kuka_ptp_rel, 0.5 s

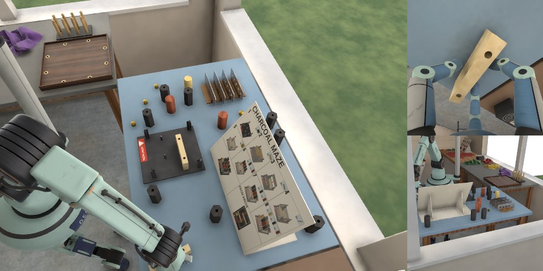R joints 15 23 107 4 42 35, 434 -125 41, -1 0 -100, 60 -80 -1, 50, tips 0 -33 147, 28 16 147, -28 16 147. Torso joints 238. Base. Camera 540 -223 932, -8 54 -84, 99 16 1

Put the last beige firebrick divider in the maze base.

GRIP(30.4)
SET_thumb({thumb_x 0.0, thumb_y 8.9, thumb_z 0.1})
SET_index({index_x -7.2, index_y -3.3, index_z 0.2})
SET_middle({middle_x 7.2, middle_y -3.3, middle_z 0.2})
